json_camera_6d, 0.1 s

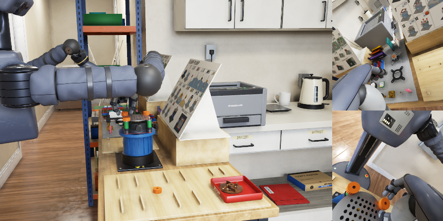R -158 4 1249, -3 98 21, -100 -1 -9, 30, tips 15 24 124, 24 69 125, 6 69 126, -10 40 66, -21 39 60. L -318 -99 1526, 1 98 20, -85 12 -52, 96, tips 15 12 123, 21 -106 124, 4 -106 125, -13 -107 122, -28 -104 102. Base. Camera 446, -1 -98 -20
{"right": {"position": [-0.158, 0.004, 1.249], "rotation": [0.089, 0.211, -0.974, -0.995, -0.013, -0.094], "gripper": 0.030, "thumb": [0.015, 0.024, 0.124], "index": [0.024, 0.069, 0.125], "middle": [0.006, 0.069, 0.126], "ring": [-0.010, 0.040, 0.066], "little": [-0.021, 0.039, 0.060]}, "left": {"position": [-0.318, -0.099, 1.526], "rotation": [0.532, 0.165, -0.831, -0.847, 0.115, -0.519], "gripper": 0.096, "thumb": [0.015, 0.012, 0.123], "index": [0.021, -0.106, 0.124], "middle": [0.004, -0.106, 0.125], "ring": [-0.013, -0.107, 0.122], "little": [-0.028, -0.104, 0.102]}, "base": [0.000, 0.000, 0.000]}

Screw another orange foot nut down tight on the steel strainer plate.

{"right": {"position": [-0.158, 0.004, 1.250], "rotation": [0.554, 0.158, -0.818, -0.833, 0.089, -0.547], "gripper": 0.030, "thumb": [0.015, 0.024, 0.124], "index": [0.024, 0.069, 0.125], "middle": [0.006, 0.069, 0.126], "ring": [-0.010, 0.040, 0.066], "little": [-0.021, 0.039, 0.060]}, "left": {"position": [-0.318, -0.099, 1.527], "rotation": [0.531, 0.164, -0.831, -0.847, 0.116, -0.519], "gripper": 0.096, "thumb": [0.015, 0.012, 0.123], "index": [0.021, -0.106, 0.124], "middle": [0.004, -0.106, 0.125], "ring": [-0.013, -0.107, 0.122], "little": [-0.028, -0.104, 0.102]}, "base": [0.000, 0.000, 0.000]}
